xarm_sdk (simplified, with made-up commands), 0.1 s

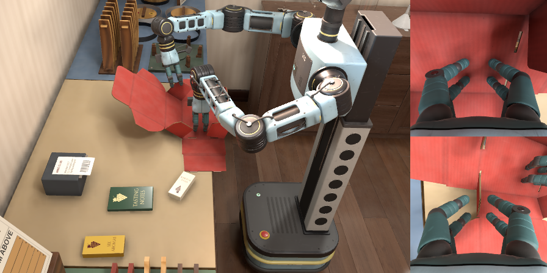R 563 -131 914, -23 17 -96, -18 96 21, 29, tips 19 -23 131, 19 23 131, -19 22 131, -19 -23 131. L 464 43 837, 0 0 -100, -5 100 0, 32, tips 19 24 131, 19 -24 131, -19 -25 131, -19 24 131. Base. Camera 518 1216 1803, -5 -75 -66, -100 2 5
right.set_servo_cartesian([562.6, -130.6, 913.6, 167.6, -10.8, -166.9])
right.set_gripper_position(224)
right.move_thumb(18.5, -22.8, 131.0)
right.move_index(18.6, 22.8, 131.5)
right.move_middle(-18.6, 22.2, 130.8)
right.move_ring(-18.6, -22.6, 131.4)
left.set_servo_cartesian([464.2, 43.1, 837.3, -179.9, 0.0, -177.4])
left.set_gripper_position(240)
left.move_thumb(18.7, 23.9, 130.6)
left.move_index(18.6, -23.8, 130.6)
left.move_middle(-18.6, -24.7, 130.6)
left.move_ring(-18.6, 23.6, 130.6)
base.move(0.0, 0.0, 0.0)

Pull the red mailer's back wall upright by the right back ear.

right.set_servo_cartesian([559.2, -126.5, 885.0, 167.2, -10.6, -165.9])
right.set_gripper_position(180)
right.move_thumb(18.5, -17.8, 131.0)
right.move_index(18.6, 16.8, 131.5)
right.move_middle(-18.6, 18.2, 130.8)
right.move_ring(-18.6, -16.6, 131.4)
left.set_servo_cartesian([463.8, 43.1, 831.7, -179.9, 0.0, -177.1])
left.set_gripper_position(273)
left.move_thumb(18.7, 25.6, 131.2)
left.move_index(18.6, -26.2, 131.2)
left.move_middle(-18.6, -23.7, 131.6)
left.move_ring(-18.6, 24.1, 131.5)
base.move(0.1, 0.0, 0.0)
